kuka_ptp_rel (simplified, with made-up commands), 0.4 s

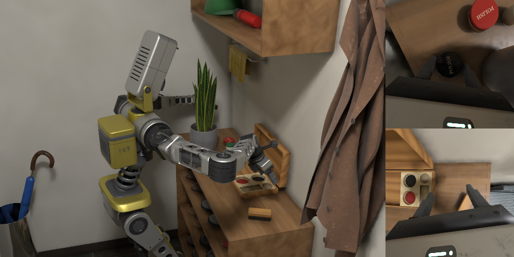R joints 118 79 -123 123 -112 61 49, 449 -334 161, 50 0 -86, 0 -100 0, 77. L joints 67 43 -67 41 92 -68 -57, 599 397 31, 26 -28 -93, -73 -68 0, 62. Torso joints 402. Base. Camera -513 -1515 1054, 42 81 -41, 88 -47 -1

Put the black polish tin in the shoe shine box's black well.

R: PTP_REL {A1 0.03, A2 0.04, A3 0.01, A4 0.09, A5 -0.03, A6 0.06, A7 0.05}
L: PTP_REL {A1 1.66, A2 7.47, A3 1.33, A4 11.47, A5 -0.04, A6 -5.15, A7 3.13}
L: GRIP(50.0)
